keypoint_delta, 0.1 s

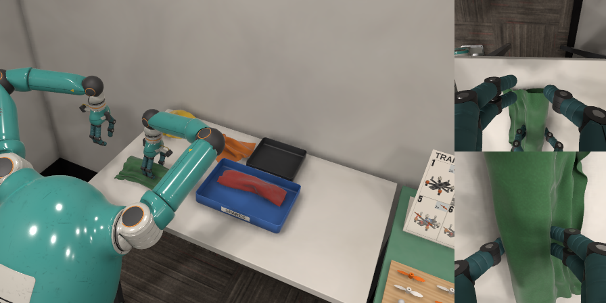R -223 1132 1243, -1 100 -4, -50 -4 -86, 46, tips 0 -34 145, 12 29 147, -12 29 147. L -409 1027 1302, 4 100 8, 45 -9 89, 32, tips 0 25 146, 12 -24 147, -12 -24 147. Base. Camera 1163, 3 64 77, 100 -5 0

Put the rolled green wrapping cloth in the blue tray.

R500493501492499487507501513t500513498i500490498m500491498 L500500500502500504498500496t500500500i500501500m500500501 B500500500
